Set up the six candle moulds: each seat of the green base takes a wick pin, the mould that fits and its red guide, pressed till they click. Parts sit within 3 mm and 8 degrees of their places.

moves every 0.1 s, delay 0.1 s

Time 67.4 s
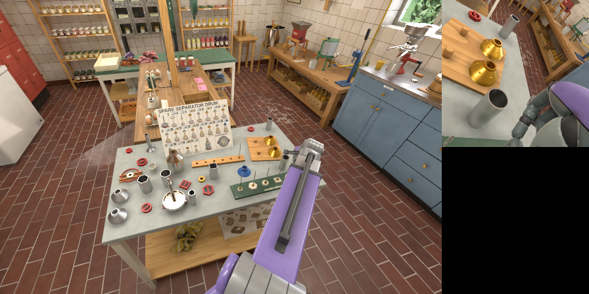C543 R593677415500600500525500597000t518539604i520554603m507532573r492529566l483531558e577626366

hold
hold
R499499500
R498500501
hold
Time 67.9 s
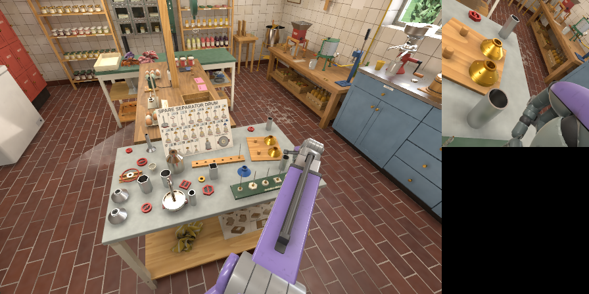C543 R593677416500600500525500597000t518539604i520554603m507532573r492529566l483531558e577626366

hold
R500499499
hold
hold
hold
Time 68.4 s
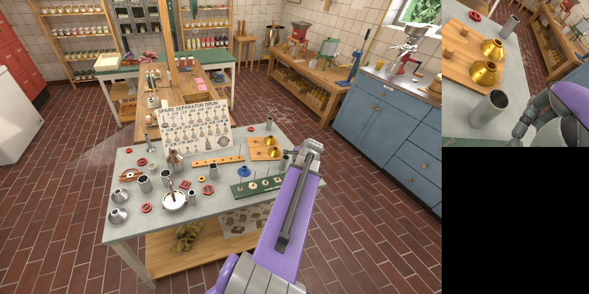C543 R592677416500600500525500597000t518539604i520554603m507532573r492529566l483531558e577626366

hold
hold
hold
hold
hold
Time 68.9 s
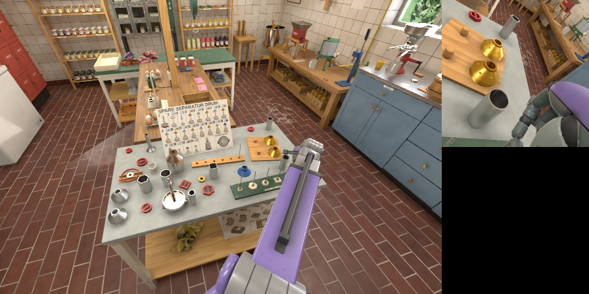C543 R592677416500600500525500597000t518539604i520554603m507532573r492529566l483531558e576626366

hold
hold
hold
hold
hold
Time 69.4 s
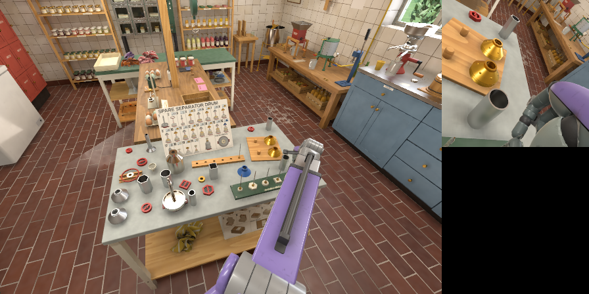C543 R592677416500600500525500597000t518539604i520554603m507532573r492529566l483531558e577626366

R499500499
R499501499
R499502499
R499503499
R499505499
